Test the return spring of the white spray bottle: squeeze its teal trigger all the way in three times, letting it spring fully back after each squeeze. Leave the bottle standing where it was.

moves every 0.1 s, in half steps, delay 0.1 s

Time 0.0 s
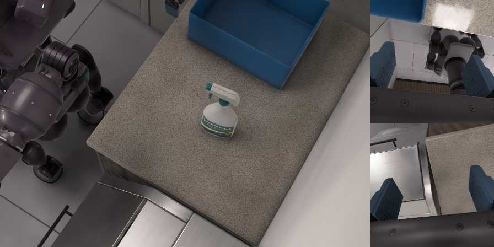C569 R437849406500600500553500585094e391817334 L511857486501600500448500415094e501827571

hold
R510500498507504503500
R524502498517512505500
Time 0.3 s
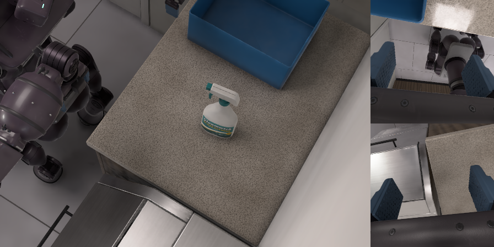C569 R438849406499600502554499584094e391818333 L511857486501600500448500415094e501827571

R542506495526516508500
R558506493530520509500
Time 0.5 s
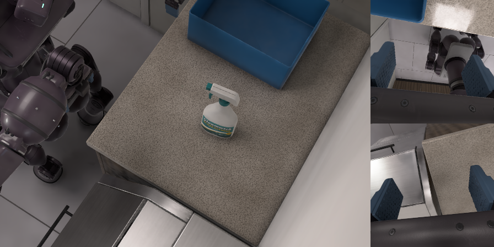C569 R442850405497599512559493580094e392820332 L511857486501600500448500415094e501827571

R565504491530520509500
R567504491530520509500e518522497
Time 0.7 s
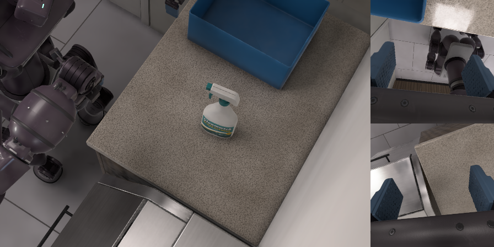C569 R449850404494597523566486574094e394824332 L511857486501600500448500415094e501827571

R567506491532522509500
R567506491532522509500
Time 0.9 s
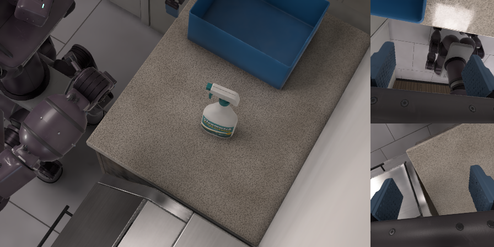C569 R456851403493593535572480566094e396826331 L511857486501600500448500415094e501827571

R569506491530520511500
R570504493530520511500
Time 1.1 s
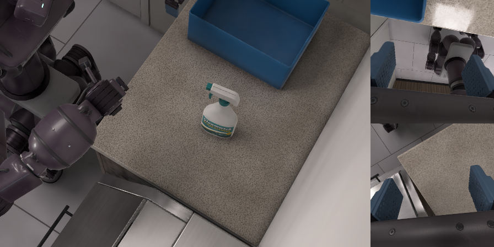C569 R464851402492588546578477558094e399830331 L511857486501600500448500415094e501827571

R568504493532522509500
R567502491532522509500e525526502
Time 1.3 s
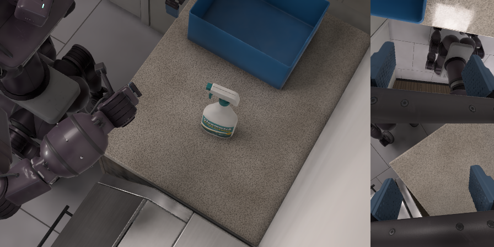C569 R472852401493582557583473548094e402833331 L511857486501600500448500415094e501827571

R569504491530522509500
R572504492530522509500
